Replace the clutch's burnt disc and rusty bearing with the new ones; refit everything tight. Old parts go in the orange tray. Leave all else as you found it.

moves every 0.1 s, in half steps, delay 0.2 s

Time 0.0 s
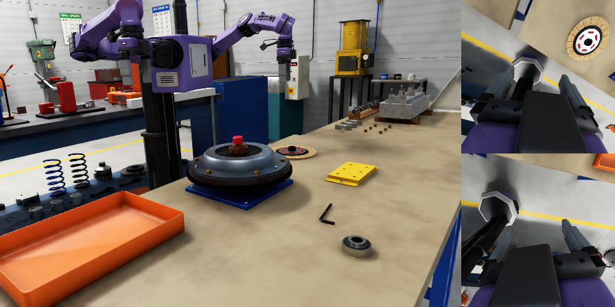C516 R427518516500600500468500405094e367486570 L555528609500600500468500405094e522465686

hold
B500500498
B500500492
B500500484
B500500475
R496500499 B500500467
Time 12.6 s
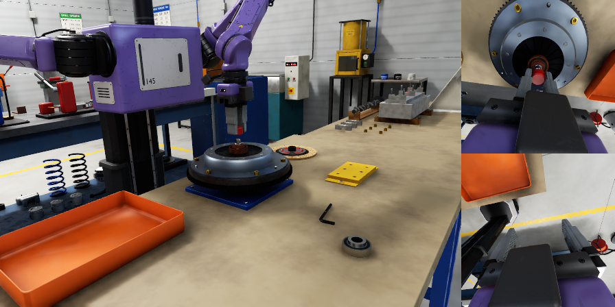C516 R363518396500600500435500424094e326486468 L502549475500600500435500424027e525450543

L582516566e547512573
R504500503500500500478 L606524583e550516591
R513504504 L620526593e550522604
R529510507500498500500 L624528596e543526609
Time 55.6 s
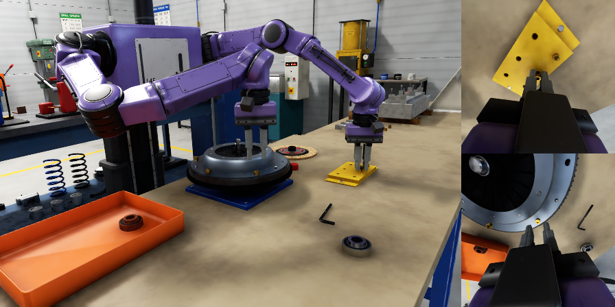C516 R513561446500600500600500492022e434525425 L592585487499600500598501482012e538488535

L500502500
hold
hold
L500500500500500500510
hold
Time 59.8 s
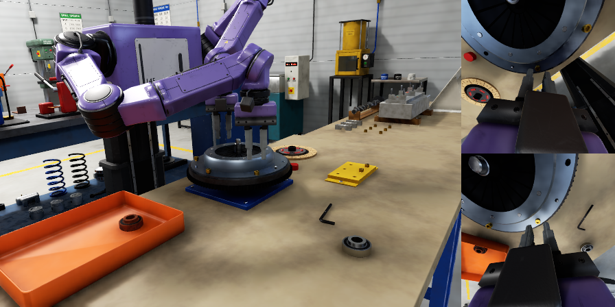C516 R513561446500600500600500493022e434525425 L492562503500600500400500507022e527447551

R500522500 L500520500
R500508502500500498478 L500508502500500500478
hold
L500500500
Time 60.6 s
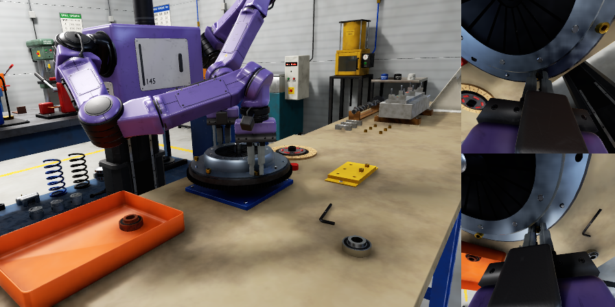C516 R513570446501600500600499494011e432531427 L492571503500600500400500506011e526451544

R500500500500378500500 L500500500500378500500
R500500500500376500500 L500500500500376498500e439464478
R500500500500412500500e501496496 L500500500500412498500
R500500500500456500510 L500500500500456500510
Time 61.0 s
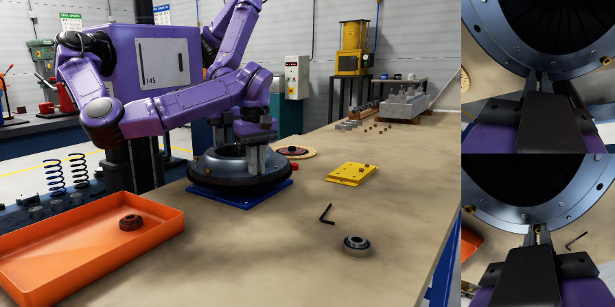C516 R513570446500600500588500547011e432532428 L492571503500600500412500453011e521446541

R500500500500488500504 L500500500500488500504
R500500500500506500500 L500500498500506500500
R500500500500548500500e499494496 L500500500500548500500
R500500500500584500500 L498500500500584500500
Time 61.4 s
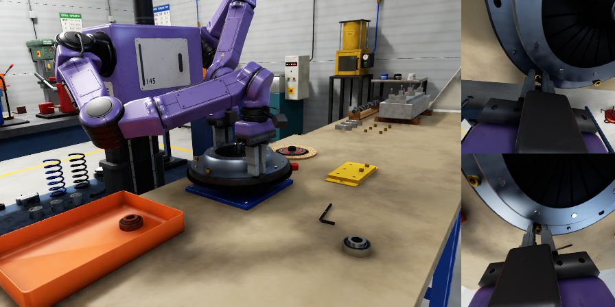C516 R513570446500600500572500570015e432532428 L492571503500600500429500430015e515444539

R500500500500576500500 L500500500500576500500
hold
L500500500500512500500
hold
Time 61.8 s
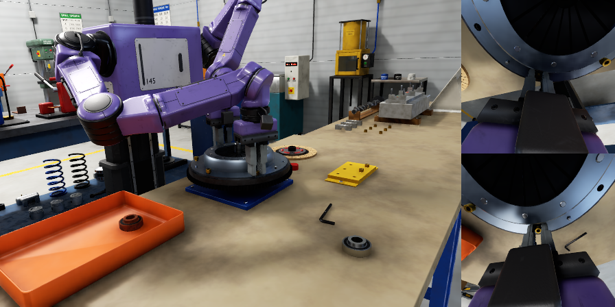C516 R513571446500600500594500535015e432529426 L492571503500600500406500465015e521447541

hold
R490500509e494508501 L510500491
R483500517e488508498 L517500483
R494500521e499506504 L505500481
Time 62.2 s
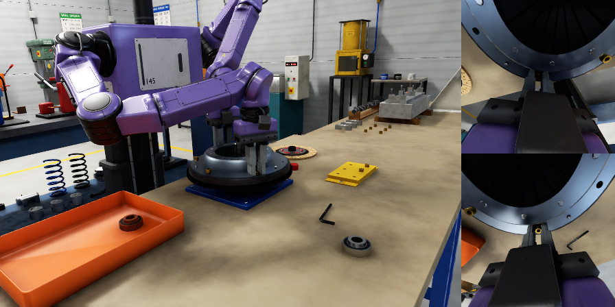C516 R512570446500600500594500535015e432529426 L492571503500600500406500466015e521447541

R510500512e515500509 L490498488
R524500480e521496510 L474500522
R527500448e515492505 L473500552
R515498448e500496498 L483500554
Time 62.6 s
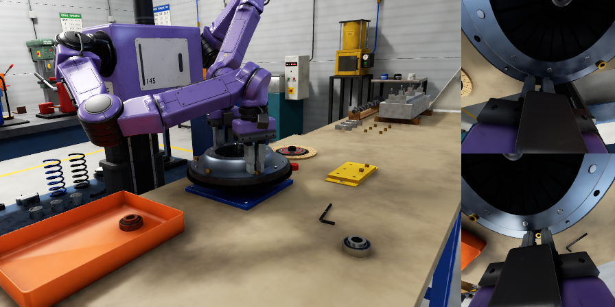C516 R512571448500600500594500535017e433530427 L492570501501600500406501466017e521447540

R494498473 L503500531
R477498516 L520500487
R471500550 L526500452
R488500561e501506504 L514500443
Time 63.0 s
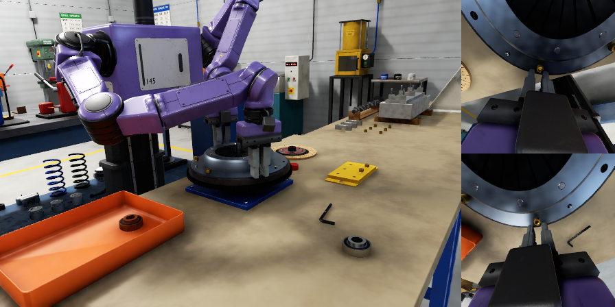C516 R513570441500600500594500535016e432529427 L491570508500600500406500466015e519445542

R502500537e514504513 L495500471
R522500488e520498513 L477500516e485492491
R527500450e515492507 L473500550e479478505
R515498446e500496498 L483500554e489480514
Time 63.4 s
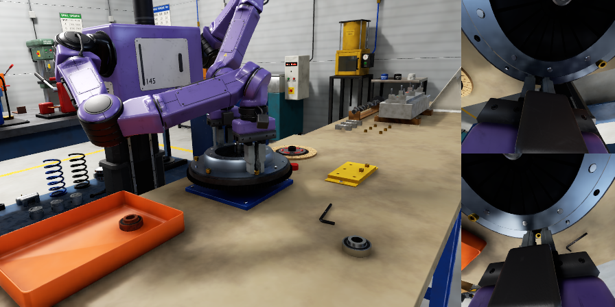C516 R512571448500600500594500535018e432530427 L492570501501600500406501466017e521447540

R495498471 L503500531e503492519
R477498516 L521500485e520512512
R471500552 L527500450e525524498
R488500561 L514500443e513520484
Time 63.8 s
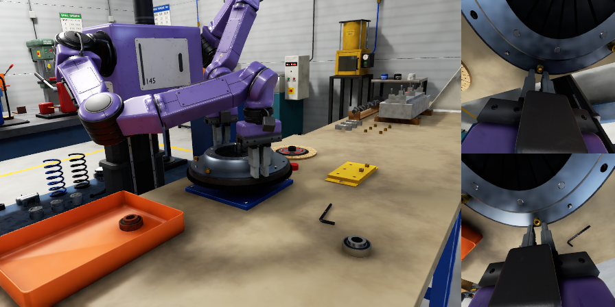C516 R513570441501600499594500534017e431530426 L491571508500600500406500466017e520445543

R502500539 L495498471
R520498489 L477498516
R526500454 L474500546
R513498449 L484500550
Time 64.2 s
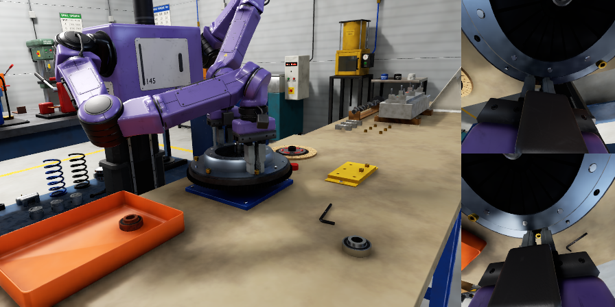C516 R512570449501600500594500535017e432530427 L492571501500600500406500466017e522448541

R495498471500500498500e487504494 L503500529
R477498514e481510495 L520500487
R474500548e486510498 L526500456
R486500559e501504504 L515500450
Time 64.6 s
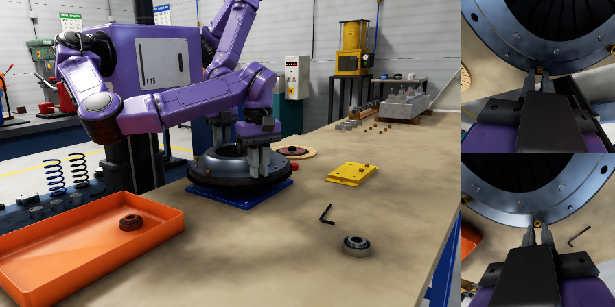C516 R513570442501600499594500534018e431530426 L491570507500600500406500466017e520445543

R503500531e515500509 L494500473
R522500488e519496509 L477500514
R526500452e515494505 L474500546
R512500451 L486500548
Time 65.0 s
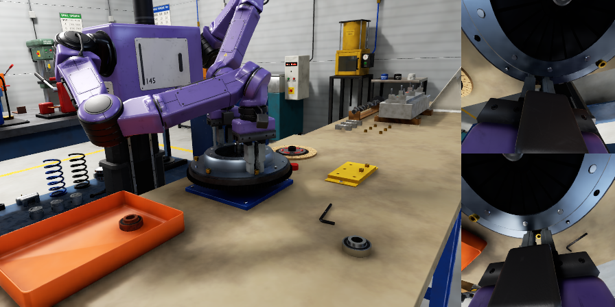C516 R513570448500600500594500534017e432530427 L492570501500600500406500466017e521447540

R492500474 L506500527
R475500516 L521500485
R474500546 L526500454e527524496
R487502551 L512500451e515522484
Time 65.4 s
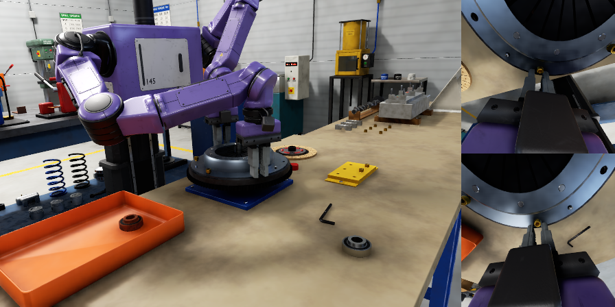C516 R513570442500600500594500534016e432529427 L491570507500600500406500466016e519444542

R506502525 L494500473e499510482
R523500486e520500513 L477500514e481490491
R526500454e515498509 L474500546e475478502
R512498453 L485500550e487480514
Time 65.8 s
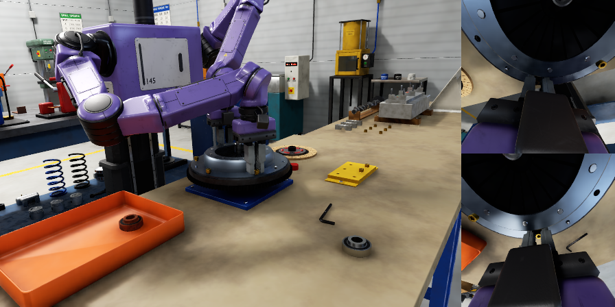C516 R513571447500600500594500534017e432530427 L492571501500600500406500466017e521447540

R492498476 L505500529
R475500514 L521500485
R474502546 L526500454
R488502549e501506504 L513500449
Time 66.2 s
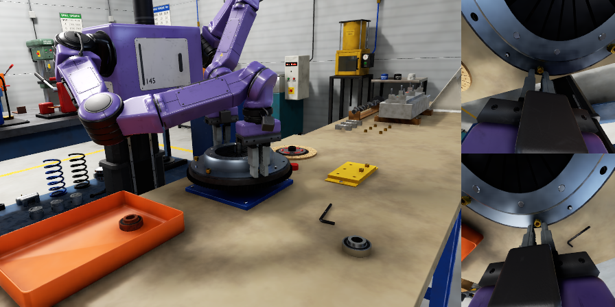C516 R513570442500600500594500534017e432529427 L491571507500600500406500466016e519445542

R508500526e516504513 L492500472
R523500486e520498512 L477500514
R526500454e515494507 L474500548
R512498453 L485500550
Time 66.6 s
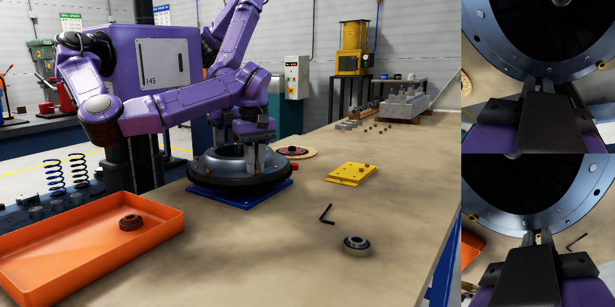C516 R512571448500600500594500535017e432530427 L492571500500600500406500466016e521447540

R492498476 L503498529500504502500
R477500516 L513498494500528502500e532516517
R474500546 L509496471500554500500e543532509
R485502550 L505498470500570500500
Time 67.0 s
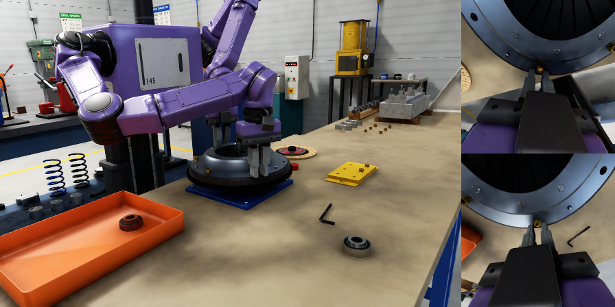C516 R513570443501600500594499534017e432530426 L491570507500600500404500470016e520445543

R503500529 L501498482500572500484
R510498500 L499498494500550500500
R507496481500500500507 L498498498500522500500
R503484480e499496496 L500498498500492500500
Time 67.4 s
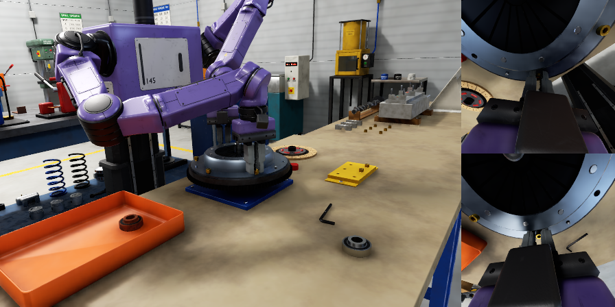C516 R512570449500600500594500534016e432530427 L492570503500600500401500511012e527450544

R500474488 L500496498500464500500
R499462496 L498494498500426500500e469474493
R498456500 L498494498498390498500
R500468500 L500496500500368498500e436458481
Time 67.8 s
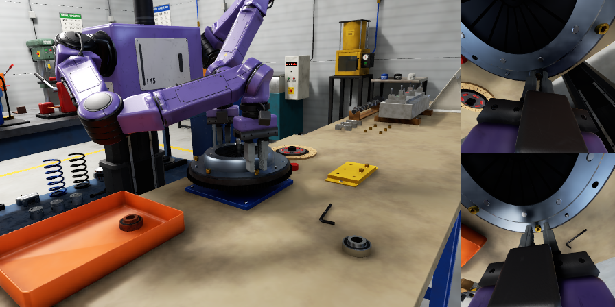C516 R512566446501600500594500534022e432528426 L492570503500600501400500493012e524448543

L500496500500370500500
L500498500500410500500
L502498500500456500500
hold
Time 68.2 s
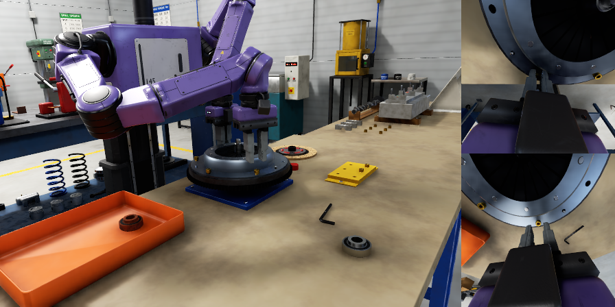C516 R512562446501600500594499535022e433525425 L492569503500600500428500431012e515443541

hold
L500500500
R498496500 L498498500500500500500
R492480497 L498486500
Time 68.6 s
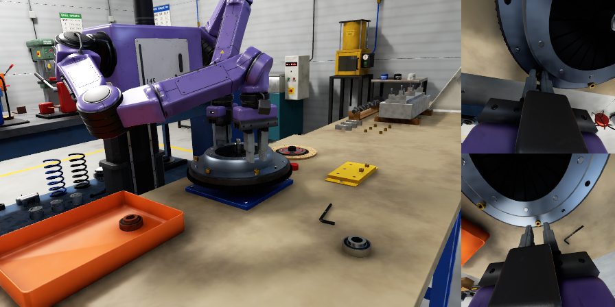C516 R513562446501600500594500535022e433525425 L492569503500600500436500423012e512441540

R483466491 L502468500
R465462480e472482475 L515436496e528482565
R442470468e449486467 L530416493e538482587
R415470449e420486458 L549432488e542496576
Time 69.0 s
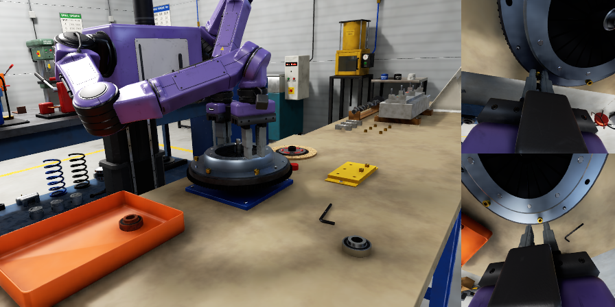C516 R510558444501600500594499535022e431523422 L493563503500600500436500423012e514439545

R393468435 L570464481e543510548
R379464425e375456449 L600490470e550528529
R373464422e365450457 L626498462e555538523
R371462424e361452471 L647500460e555546521
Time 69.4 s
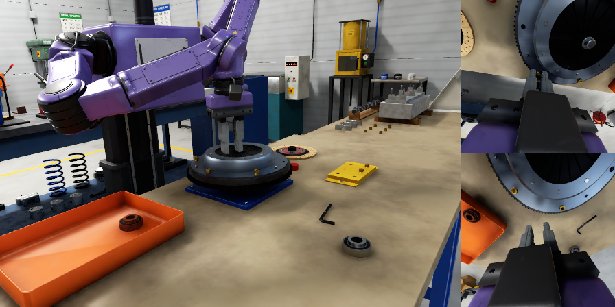C516 R495553436501600500594499535022e419521416 L502555500500600500436500423012e520439555

R371462426e361448485 L655502461e550548515
R371462426e358440499 L655502459e546550506
R373462424e362434511 L655500459e543552495
R378464427e372436523 L655500457e538554488
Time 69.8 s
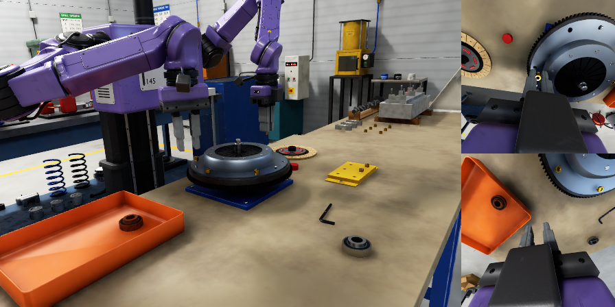C516 R469545420501600500594499535022e388509410 L531555492499600501436500423012e532449559

R389468435 L655500457e534560477
R415476451 L653506459
R443482466 L647514460
R471490481 L628540465
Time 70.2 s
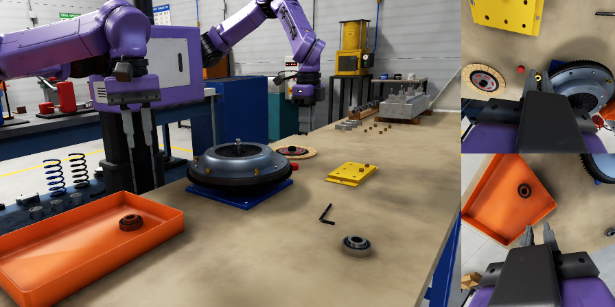C516 R451540410501600500594499534022e370501413 L555555486499600501436500423012e538457557

L607568469
L581598475
L560610480
L539594486e501586468
